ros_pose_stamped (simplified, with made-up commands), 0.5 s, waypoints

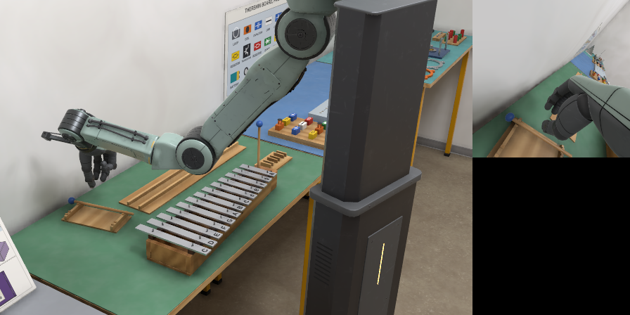R 675 186 104, 6 0 -100, 46 -89 2, 23, tips 19 35 148, 31 77 150, 8 78 150, -13 48 80. Base. Camera -778 1049 994, 64 -63 -44, -69 -72 3
pose: {position: {x: 0.6750, y: 0.1861, z: 0.1045}, orientation: {x: 0.971, y: 0.238, z: 0.027, w: 0.005}}
gripper: {position: 0.0232}
thumb: {thumb_x: 0.0195, thumb_y: 0.0348, thumb_z: 0.1484}
index: {index_x: 0.0312, index_y: 0.0767, index_z: 0.1503}
middle: {middle_x: 0.0083, middle_y: 0.0776, middle_z: 0.1495}
ring: {ring_x: -0.0132, ring_y: 0.0482, ring_z: 0.0796}
base: {forward: 0.0000, left: 0.0000, turn_left: 0.000}

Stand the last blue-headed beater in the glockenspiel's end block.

pose: {position: {x: 0.6825, y: 0.2117, z: 0.0545}, orientation: {x: 0.973, y: 0.229, z: 0.004, w: 0.010}}
gripper: {position: 0.0231}
ring: {ring_x: -0.0132, ring_y: 0.0483, ring_z: 0.0791}
